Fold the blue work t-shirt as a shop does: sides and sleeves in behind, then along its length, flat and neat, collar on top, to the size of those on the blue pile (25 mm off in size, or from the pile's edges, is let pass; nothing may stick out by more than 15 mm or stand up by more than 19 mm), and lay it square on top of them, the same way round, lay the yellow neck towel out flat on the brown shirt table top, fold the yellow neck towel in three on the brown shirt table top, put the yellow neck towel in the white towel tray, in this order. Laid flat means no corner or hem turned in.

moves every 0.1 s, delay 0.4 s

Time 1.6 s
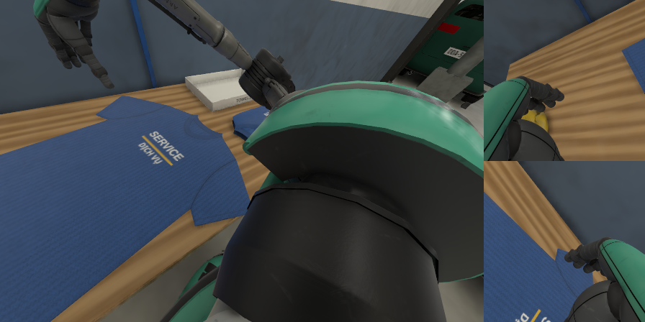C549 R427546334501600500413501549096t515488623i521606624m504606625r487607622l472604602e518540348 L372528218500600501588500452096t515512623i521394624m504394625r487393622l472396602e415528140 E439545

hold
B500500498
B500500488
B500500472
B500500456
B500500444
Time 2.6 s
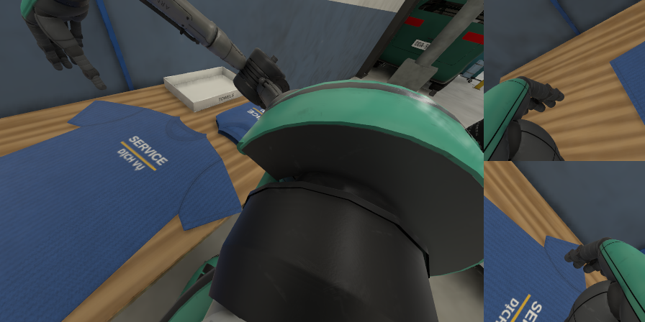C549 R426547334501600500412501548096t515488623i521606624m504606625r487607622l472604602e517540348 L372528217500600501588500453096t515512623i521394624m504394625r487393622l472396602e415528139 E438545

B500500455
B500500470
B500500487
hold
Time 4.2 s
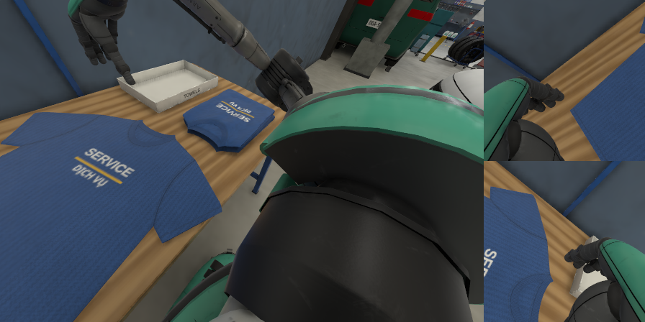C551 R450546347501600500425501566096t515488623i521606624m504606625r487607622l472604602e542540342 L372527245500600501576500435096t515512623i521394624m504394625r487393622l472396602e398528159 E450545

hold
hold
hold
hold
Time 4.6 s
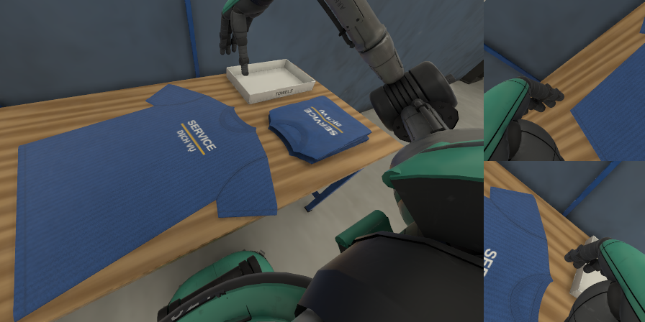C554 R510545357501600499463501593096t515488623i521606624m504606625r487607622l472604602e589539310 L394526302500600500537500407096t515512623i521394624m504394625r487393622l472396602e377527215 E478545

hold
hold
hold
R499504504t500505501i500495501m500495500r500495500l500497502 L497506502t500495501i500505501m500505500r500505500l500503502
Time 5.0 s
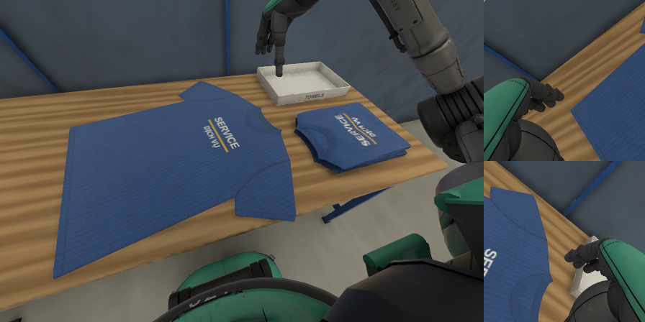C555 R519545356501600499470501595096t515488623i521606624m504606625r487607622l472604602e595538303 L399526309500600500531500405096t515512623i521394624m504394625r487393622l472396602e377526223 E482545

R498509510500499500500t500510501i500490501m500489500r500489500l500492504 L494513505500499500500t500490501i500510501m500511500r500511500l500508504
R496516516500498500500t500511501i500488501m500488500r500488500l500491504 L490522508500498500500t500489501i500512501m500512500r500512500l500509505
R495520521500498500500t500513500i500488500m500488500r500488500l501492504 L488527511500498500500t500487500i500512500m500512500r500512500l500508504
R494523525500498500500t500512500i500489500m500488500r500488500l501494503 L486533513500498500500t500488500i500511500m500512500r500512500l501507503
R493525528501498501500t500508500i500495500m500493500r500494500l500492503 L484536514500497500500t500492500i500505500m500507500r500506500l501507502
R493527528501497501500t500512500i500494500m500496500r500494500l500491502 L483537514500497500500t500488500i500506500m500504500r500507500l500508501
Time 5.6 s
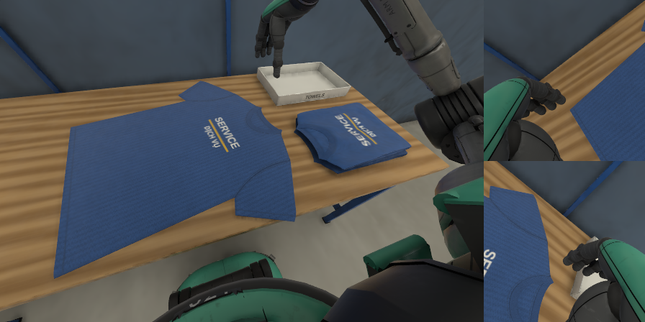C555 R518549360501600499469501595084t515497624i521596626m504597625r488597622l472597606e594540304 L397531311500600500532500405084t515503624i521404626m504403625r488403622l472402606e376528222 E482545

R494526528501497500500t500502500i500499500m500498500r500498500l500499500 L483537514t500498500i500502500m500502500r500502500l500503501
R494527528500497500500t500506500i500497500m500498500r500496500l500499499 L483537514500498501500t500494500i500503500m500502500r500504500l500503500
R493526528501498500500t501520497i500489499m500492499l499501498 L484538514500497501500t501480497i500511499m500508499l500502500
R493526528501498500500t500501500i500499500m500499500l499502499 L484538515501497500500t500499500i500501500m500501500
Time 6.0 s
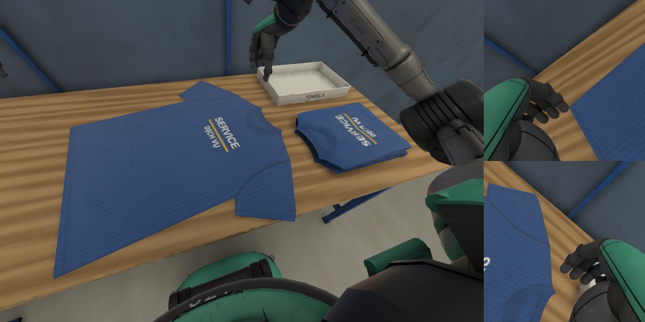C555 R516559371500600499465501594062t515509624i521586626m504586625r488587622l473586610e590543305 L390546317501600500536500407062t515491624i521414626m504414625r488413622l473412609e376533220 E482545

R493526529501497501500t500494500i500501500m500499500l499501499 L484537515501497500500t500506500i500499500m500501500e501507503
R494527529501497501500l500501499 L484537514500497500500t499512501e501505504
R494527528501498500500i500501500 L483536514e502508507
R493527528501498500500t500498500 L483537514500498500500
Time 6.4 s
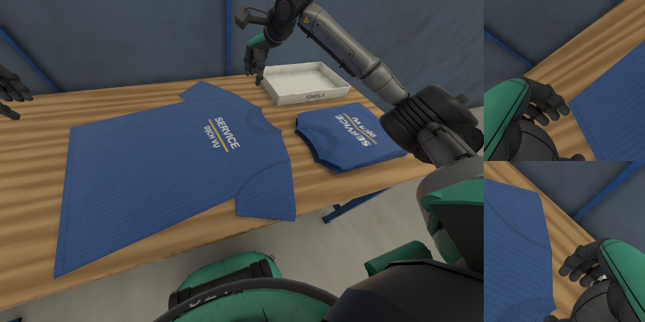C555 R513571383501600499462501592041t516523623i521578625m504581625r488583622l473584610e584547308 L383562324500600500539500408041t516477623i521422625m504419625r488417622l473415609e376537221 E482545

R493525528501497501500 L484536514501497501500
R494524526 L485534513501497501500
R495521523501498500500 L487530512
R495516518501498500500 L490523509500498500500
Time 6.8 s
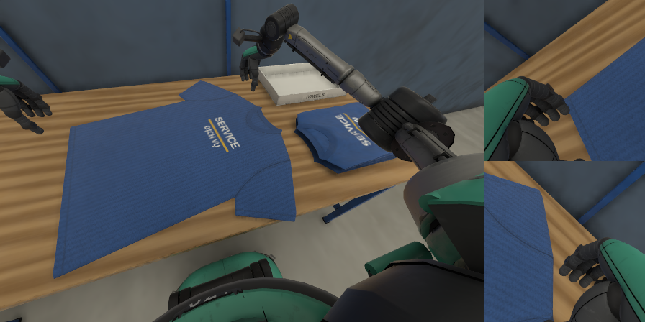C555 R510583395500600499458501591056t515511624i521582625m504583625r488583622l473584609e575549310 L376578330501600499542499409056t515488624i521418625m504418625r488417622l472415609e377540224 E482545

R496511513e485493504 L493516506
R498505507e494493502 L497508503
R501500502 L499502500
hold
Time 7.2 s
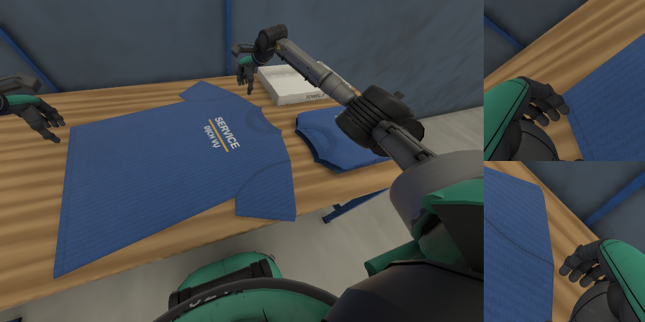C555 R508592405500600499454501589056t515511624i521582625m504583625r488583622l473585609e564550313 L370591335500600500545499411056t515488624i521418625m504418625r488417622l472415609e379545228 E482545

hold
hold
R500500500
R500501500 L500501500
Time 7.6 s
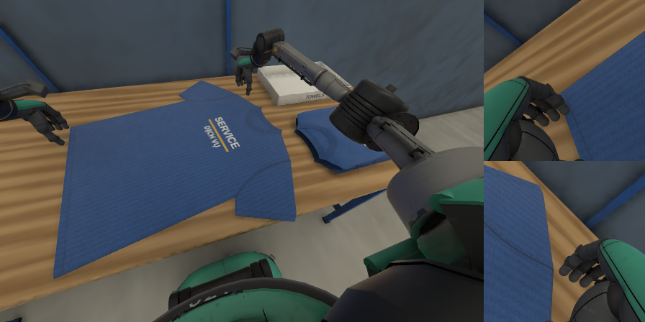C555 R507593407500600500454500589056t515511624i521582625m504583625r488583622l473585609e563548313 L369594336500600500546500411056t515488624i521418625m504418625r488417622l472415609e379546229 E482545

R500504499 L500503501
R499507499 L500507502
R499510500 L500510502
R499513500 L500513502
R499515499 L499515503
R499515499 L499515503
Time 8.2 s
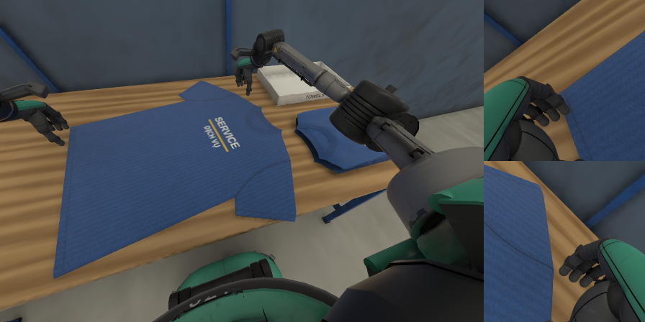C555 R507595407500600500454500589056t515511624i521582625m504583625r488583622l473585609e563549313 L369595336500600500546500411056t515488624i521418625m504418625r488417622l472415609e380546230 E482545

R499514499 L500514503
R499511499 L500512502
R500508499 L500509501
R500505500 L500504501
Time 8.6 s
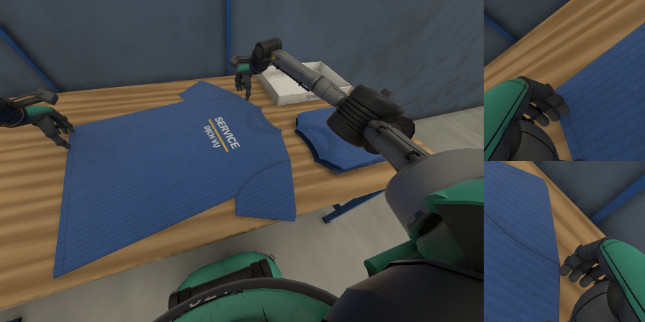C555 R507601406500600500454500589056t515511624i521582625m504583625r488583622l473585609e562551313 L369601337500600500546500411056t515488624i521418625m504418625r488417622l472415609e381548231 E482545

L500501500
hold
hold
R500501499 L500502500
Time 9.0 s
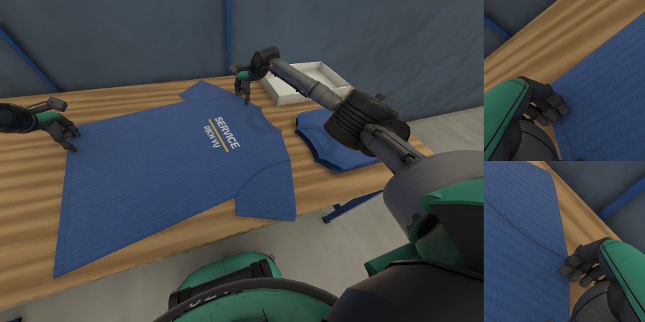C555 R507605406500600500454500589056t515511624i521582625m504583625r488583622l473585609e561552312 L369605338500600500546500411056t515488624i521418625m504418625r488417622l472415609e381550232 E482545

R500502499 L500503500
R500502500e500497501
hold
hold
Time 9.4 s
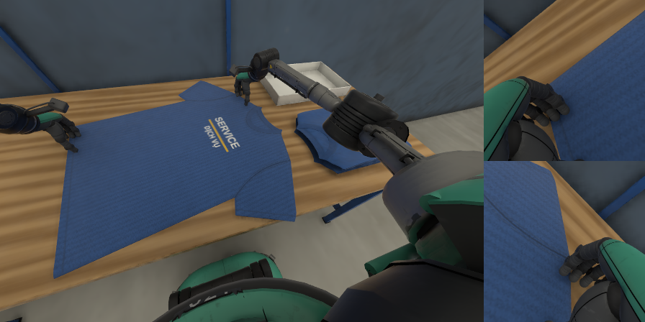C555 R506606406500600500454500589056t515511624i521582625m504583625r488583622l473585609e561552312 L369606339500600500546500411056t515488624i521418625m504418625r488417622l472415609e381550232 E482545

hold
R500500500 L500503499
R500501500 L500504500
hold
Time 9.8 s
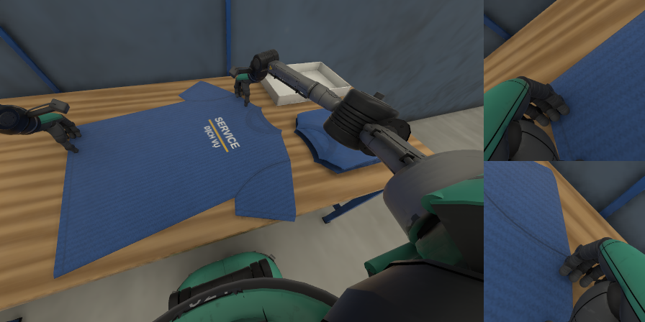C555 R506606406500600500454500589056t515511624i521582625m504583625r488583622l473585609e561552313 L368606339500600500546500411056t515489624i521418625m504418625r488417622l472415609e381550232 E482545

Lm500499501
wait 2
R499501500 Lt501500500i501498500
R499502500
R500502501 Lt501499500
R500501501
Lm499498500
hold
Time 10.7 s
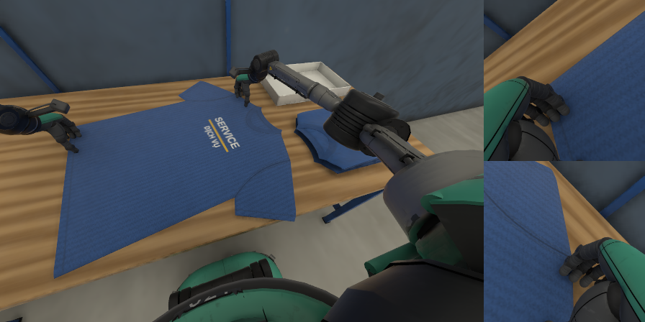C555 R506607406500600500454500589056t515511624i521582625m504583625r488583622l473585609e561552313 L368606339500600500546501411056t515489624i521418625m504418625r488417622l472415609e381550232 E482545

Li500498500
R500501500 Lm500498501
R500502500
hold
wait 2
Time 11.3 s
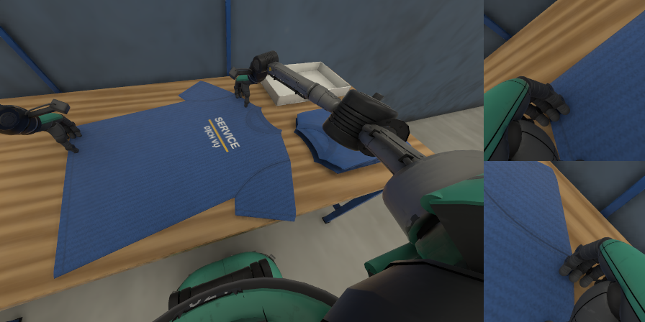C555 R506607406500600500454500589056t515511624i521582625m504583625r488583622l473585609e561552313 L368606339500600500546501411056t515489624i521418625m504418625r488417622l472415609e381550232 E482545

R500502501t500505500i500495500m500495500r500495500l500494500 Lt500495500i500505500m500505500r500505500l500505500
R499503501 L500503499
Ri500495500m500495500r500495500l500495500 Lt500495500i500505500r500505500l500505500
Rt500505500i500495500m500495500r500495500l500495500 Lt500495500i500505500m500505500r500505500l500505500
R500503500t500505500i500495500m500495500r500495500l500495500 Li500505500m500505500r500505500l500505500
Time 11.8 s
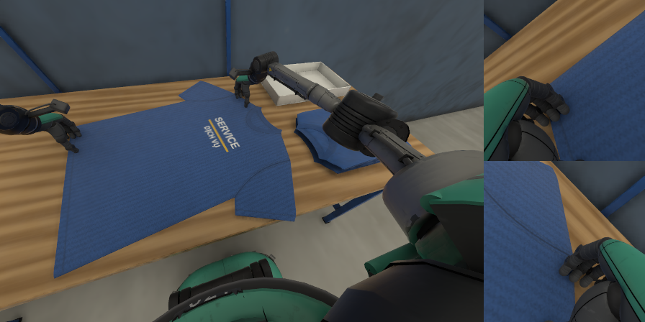C555 R506608406500600500454500589055t515511624i521582625m504582625r488582622l473583609e560552313 L368606339500600500546501411055t515488624i521418625m504418625r488418622l472416609e381550232 E482545

Ri500495500m500495500r500495500l500495500 Lt500496500i500505500m500505500r500505500l500505500
Rt500505500i500495500m500495500r500495500l500495500 Lt500496500i500505500m500505500r500505500l500505500
Rt500505500i500494500m500495500r500495500l500495500 Lt500495500i500505500m500505500r500505500l500505500
Rt500505500i500494500m500495500r500495500l500495500 Li500505500m500505500r500505500l500505500
